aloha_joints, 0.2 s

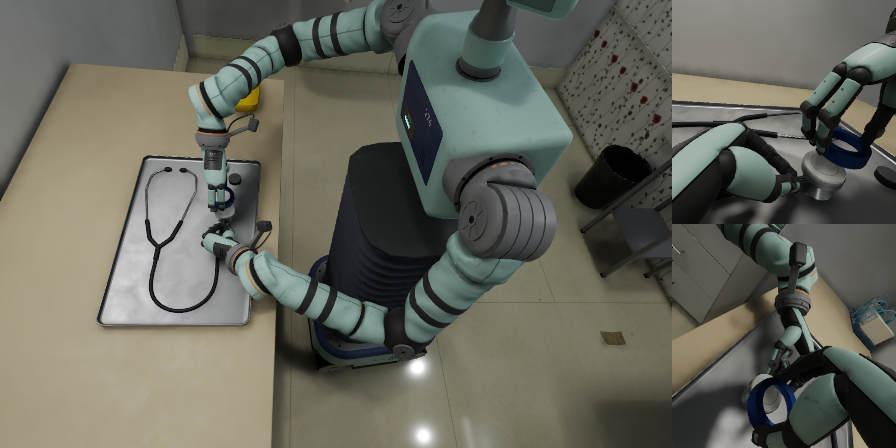R joints 56 40 -48 100 97 -77 -1, 471 -44 862, 0 -1 -100, 16 99 -1, 46, tips 13 10 104, 18 69 105, 3 69 105. L joints 18 14 -19 102 65 -57 48, 474 12 821, -9 -83 -55, -99 11 0, 0, tips 13 -35 105, 14 -47 106, 5 -38 52. Torso joints 232. Base. Camera 396 479 1561, -20 -51 -83, -98 16 13
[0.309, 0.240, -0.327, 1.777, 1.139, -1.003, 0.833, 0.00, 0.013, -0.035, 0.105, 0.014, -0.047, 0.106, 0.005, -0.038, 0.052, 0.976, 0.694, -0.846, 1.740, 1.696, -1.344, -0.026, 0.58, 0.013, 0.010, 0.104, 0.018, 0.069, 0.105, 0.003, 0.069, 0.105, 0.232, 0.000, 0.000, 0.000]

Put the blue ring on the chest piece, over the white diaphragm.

[0.309, 0.241, -0.327, 1.778, 1.139, -1.004, 0.833, 0.00, 0.020, -0.076, 0.076, 0.024, -0.004, 0.074, 0.005, -0.037, 0.053, 1.075, 0.590, -0.866, 1.510, 2.051, -1.567, -0.500, 0.39, 0.014, 0.025, 0.102, 0.018, 0.059, 0.104, 0.003, 0.063, 0.104, 0.231, 0.000, 0.000, 0.000]
